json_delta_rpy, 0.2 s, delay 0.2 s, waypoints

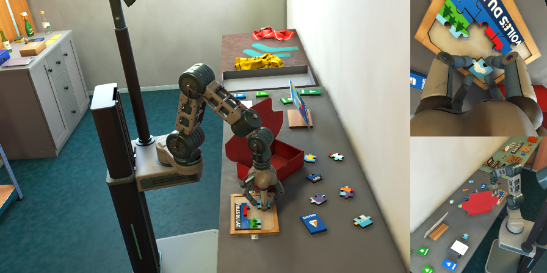R 357 -347 32, 0 0 -100, 18 98 0, 46, tips 0 -32 157, 32 0 157, 0 32 157, -32 0 157. Base. Camera 91 -1467 1022, 6 85 -52, 98 -14 -11

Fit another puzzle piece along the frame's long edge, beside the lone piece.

{"arm": {"position": {"x": 3.3, "y": 13.0, "z": 40.1}, "grip": 0.29, "thumb": {"thumb_x": 0.0, "thumb_y": 0.3, "thumb_z": 0.1}, "index": {"index_x": 0.0, "index_y": 0.0, "index_z": 0.1}, "middle": {"middle_x": 0.0, "middle_y": -0.3, "middle_z": 0.1}, "ring": {"ring_x": -0.3, "ring_y": 0.0, "ring_z": 0.0}}}
